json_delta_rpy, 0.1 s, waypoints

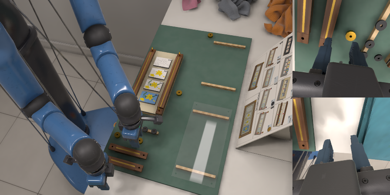R 372 -356 92, 0 1 -100, 27 -96 -1, 35. L 415 -178 76, 0 0 -100, -11 99 0, 35. Base. Camera 724 -620 1074, -27 51 -82, 94 32 -11

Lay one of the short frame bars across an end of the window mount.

{"right": {"position": {"x": -1.1, "y": -11.8, "z": 0.7}, "rotation": {"roll": -0.5, "pitch": 0.0, "yaw": -1.9}}, "left": {"position": {"x": -1.7, "y": -29.0, "z": -22.3}, "rotation": {"roll": -0.4, "pitch": -0.1, "yaw": -4.6}}}
